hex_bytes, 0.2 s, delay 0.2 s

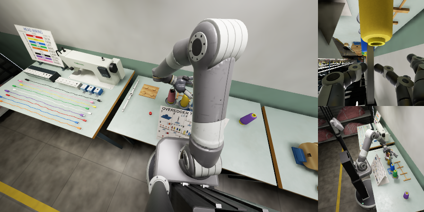R 253 557 442, 90 41 -15, 19 -5 98, 16, tips 0 -22 175, 30 94 176, 0 18 177, -30 95 176. Base. Camera 1568, 0 86 51, 100 0 0

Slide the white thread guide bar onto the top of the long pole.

90C8455F789487485197E8007B78018008637C680084C80080085C7B8800800800
